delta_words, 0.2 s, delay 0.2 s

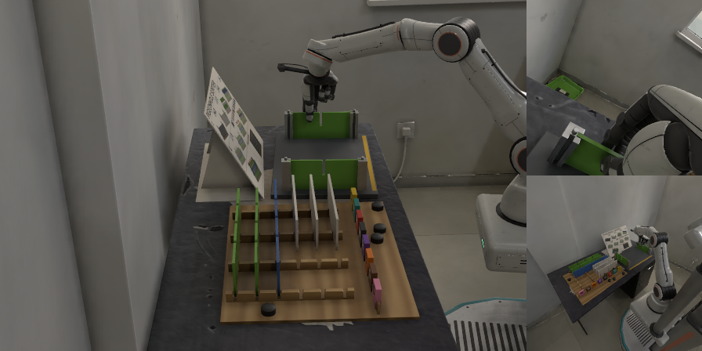R 125 843 2200, -6 100 8, 12 -7 99, 0, tips 22 55 176, 34 75 178, 9 77 178, -14 61 80, -31 59 72. Base. Camera 941, -1 43 90, 100 3 0

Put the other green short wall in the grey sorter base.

R up 6 tipaway 0 open 5t500497501i500503500m500503500r500500500l501500500 B500500500
